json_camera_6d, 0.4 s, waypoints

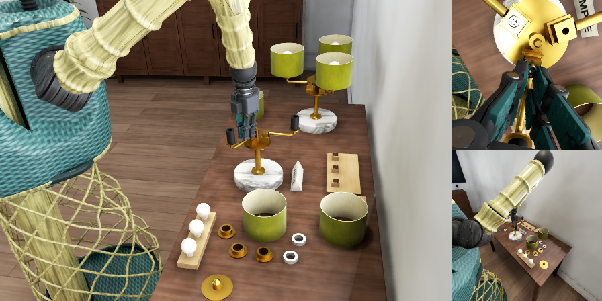R 71 -60 1424, 7 84 54, 65 37 -67, 9. Base. Camera 937, -7 -84 -53
{"arm": {"position": [0.071, -0.060, 1.424], "rotation": [0.760, -0.395, 0.517, 0.646, 0.368, -0.668], "gripper": 0.009}, "base": [0.000, 0.000, 0.000]}

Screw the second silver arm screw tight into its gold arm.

{"arm": {"position": [0.069, -0.068, 1.437], "rotation": [0.981, 0.038, -0.190, -0.181, 0.535, -0.825], "gripper": 0.000}, "base": [0.000, 0.000, 0.000]}
